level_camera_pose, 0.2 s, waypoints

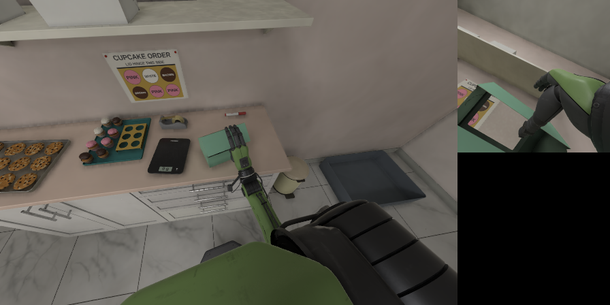R 1 474 419, -38 0 93, -4 -100 -2, 96, tips 15 -8 124, 21 103 125, 4 104 125, -13 104 122. Base. Camera 645, 0 80 59, 100 0 0
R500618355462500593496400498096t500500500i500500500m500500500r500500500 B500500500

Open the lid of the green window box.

R500618355461499592497400497087t500506500i500493501m500496500r500496500
